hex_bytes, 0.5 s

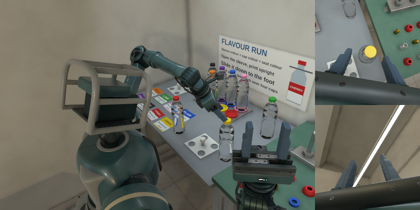R 166 284 327, 0 -100 1, 98 0 -19, 50. L 190 540 750, 57 82 0, -2 2 -100, 66. Base. Camera 788, -7 53 85, 99 13 0

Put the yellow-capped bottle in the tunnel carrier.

8008008008008008008B87CE85F83280E8027F5666800800800
